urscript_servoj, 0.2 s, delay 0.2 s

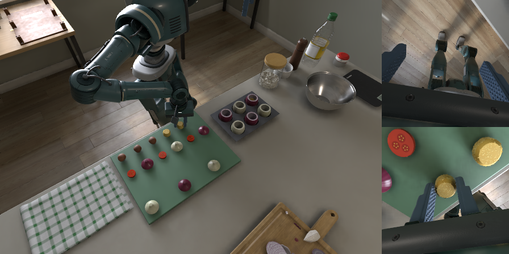R joints 50 93 -72 134 -104 73 -74, 274 -354 947, -1 1 -100, -88 -47 0, 31. L joints 126 43 -96 109 120 -99 66, 380 163 1230, 0 0 -100, 0 -100 0, 110. Torso joints 469. Base. Camera 556 -894 1748, -23 54 -81, 92 39 0
servoj([0.8781, 1.6232, -1.2640, 2.3446, -1.8103, 1.2721, -1.2951]) # right
rq_move(184) # right
servoj([2.1908, 0.7520, -1.6801, 1.8945, 2.1008, -1.7269, 1.1594]) # left
rq_move(0) # left
set_torso([0.469])
set_base([0.000, 0.000, 0.0000])

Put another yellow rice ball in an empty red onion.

servoj([0.9950, 1.4572, -1.1188, 2.2784, -1.6834, 1.5224, -1.2132]) # right
rq_move(185) # right
servoj([2.1903, 0.7515, -1.6804, 1.8930, 2.1004, -1.7270, 1.1584]) # left
